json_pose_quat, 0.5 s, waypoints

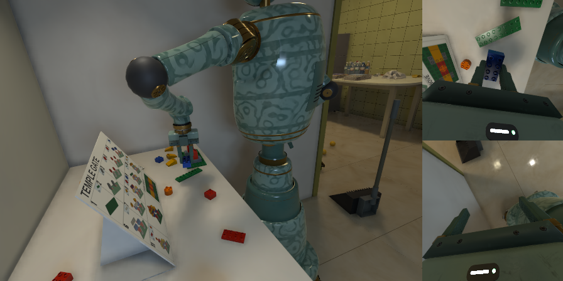R 26 -335 732, -34 -30 -89, -62 78 -3, 110. L 243 315 867, 1 1 -100, -76 -65 -1, 30. Base. Camera -290 874 1240, 55 -75 -37, -83 -56 -8
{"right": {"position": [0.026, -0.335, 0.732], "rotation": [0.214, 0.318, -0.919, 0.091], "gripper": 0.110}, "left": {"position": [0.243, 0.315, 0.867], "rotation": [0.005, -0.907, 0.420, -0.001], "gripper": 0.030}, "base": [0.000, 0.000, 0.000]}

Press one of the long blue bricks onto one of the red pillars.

{"left": {"position": [0.317, 0.190, 0.889], "rotation": [-0.002, -0.938, 0.346, -0.001], "gripper": 0.021}}
